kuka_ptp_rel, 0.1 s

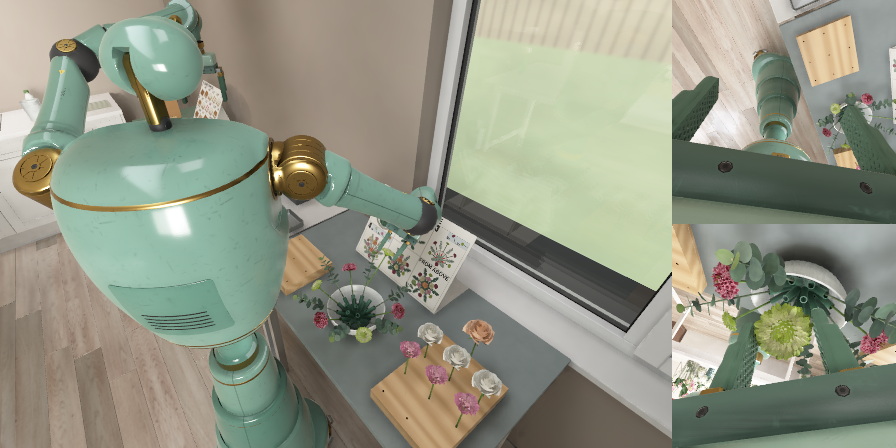R joints 7 58 -19 63 129 -113 41, 264 -477 1027, -25 55 -80, -46 -79 -40, 48. L joints 123 11 -104 64 163 -121 93, 486 68 1493, 0 0 -100, 0 -100 0, 110. Torso joints 605. Base. Camera -597 -294 1816, 79 -1 -61, -4 -100 -3

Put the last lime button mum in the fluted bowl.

R: PTP_REL {A1 1.86, A2 -1.75, A3 -0.11, A4 -6.18, A5 -0.77, A6 -0.64, A7 -2.92}
R: GRIP(38.8)
L: PTP_REL {A1 0.02, A2 0.02, A3 0.00, A4 0.06, A5 0.00, A6 0.02, A7 0.02}
